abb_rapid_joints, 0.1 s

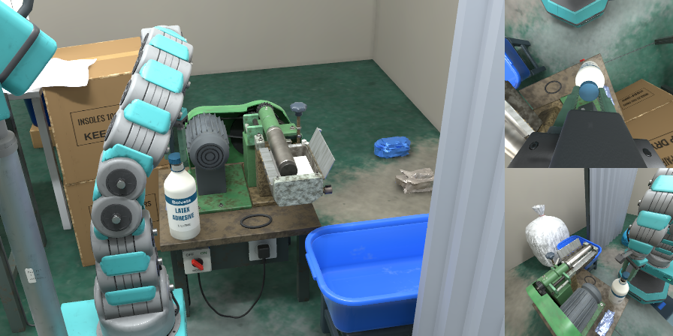R joints -1 2 15 23 -31 27 -148, 473 -113 623, 0 0 -100, 48 87 0, 36. Torso joints 179. Camera -925 -144 1401, 85 -11 -51, -15 -99 -4
MoveAbsJ [-1.3,2.3,15.3,23.3,-31.1,26.8,-148.2], vmax, fine, tool0;
g_MoveTo 36.2;
Set_torso [178.8];

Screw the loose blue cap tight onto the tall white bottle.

MoveAbsJ [-1.4,2.5,15.3,23.2,-31.0,26.7,-148.1], vmax, fine, tool0;
g_MoveTo 0.2;
